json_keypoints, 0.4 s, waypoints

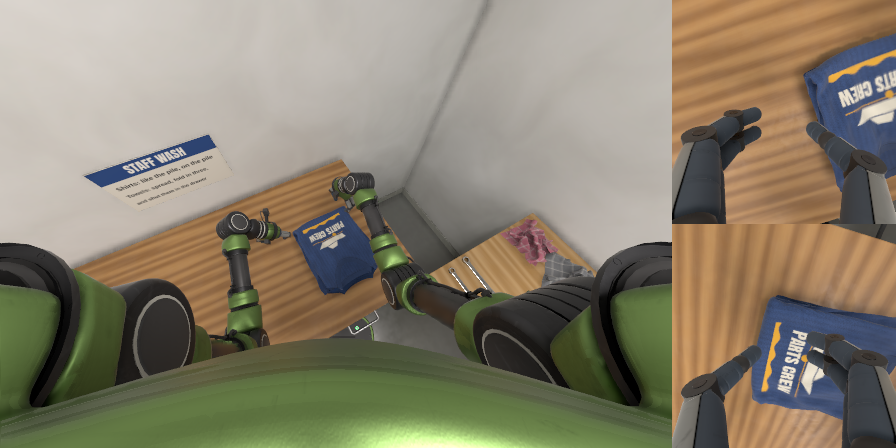R 611 -25 1010, 8 0 -100, -66 -75 -5, 50, tips 0 -34 146, 12 33 147, -12 33 147. L 449 236 1011, 24 1 -97, 7 -100 0, 49, tips 0 34 145, 12 -33 147, -12 -32 147. Base. Head 0 63. Camera 97 1 1823, 45 0 -89, 0 -100 0
{"right": {"points": [601.3, -25.1, 1129.8, 633.7, 1.1, 1012.0, 587.5, -50.7, 1008.3], "thumb": [0.0, -33.9, 145.7], "index": [11.5, 32.7, 146.5], "middle": [-11.5, 32.7, 146.9]}, "left": {"points": [420.3, 234.9, 1127.5, 451.2, 201.8, 1011.1, 446.7, 270.8, 1010.9], "thumb": [0.0, 33.6, 145.4], "index": [11.5, -32.8, 146.9], "middle": [-11.5, -32.5, 146.6]}, "base": [0.0, 0.0, 0.000], "head": [-0.002, 1.099]}

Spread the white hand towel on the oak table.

{"right": {"points": [554.5, -39.1, 1171.0, 583.2, -15.3, 1052.1, 536.0, -63.4, 1050.2], "thumb": [0.0, -33.0, 145.7], "index": [11.5, 30.5, 146.5], "middle": [-11.5, 31.2, 147.0]}, "left": {"points": [453.7, 193.6, 1170.7, 485.1, 168.2, 1052.7, 453.1, 228.2, 1050.9], "thumb": [0.0, 32.0, 145.4], "index": [11.5, -31.8, 146.9], "middle": [-11.5, -31.5, 146.6]}, "base": [0.1, 0.0, 0.000]}
